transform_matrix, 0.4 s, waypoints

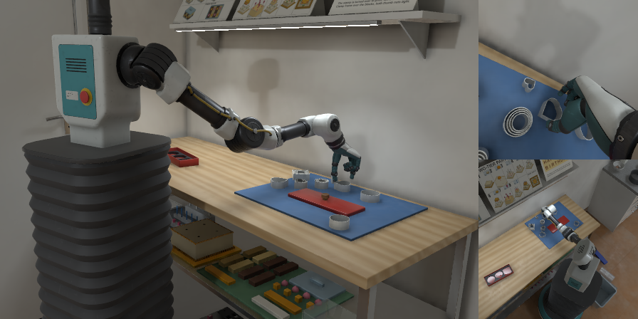R 586 -547 55, 0 0 -100, 86 -51 0, 40, tips 15 9 125, 14 85 126, 7 44 74, -10 40 66, -21 39 60. Base. Camera -915 -1019 500, 83 50 -25, 52 -85 1
matrix: 0.510 0.860 -0.004 0.586 0.860 -0.510 0.001 -0.547 -0.001 -0.004 -1.000 0.055; gripper: 0.040; thumb: 0.015 0.009 0.125; index: 0.014 0.085 0.126; middle: 0.007 0.044 0.074; ring: -0.010 0.040 0.066; little: -0.021 0.039 0.060
base: 0.000 0.000 0.000

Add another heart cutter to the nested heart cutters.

matrix: 0.510 0.860 0.001 0.587 0.860 -0.510 -0.004 -0.548 -0.003 0.003 -1.000 0.036; little: -0.022 0.039 0.059
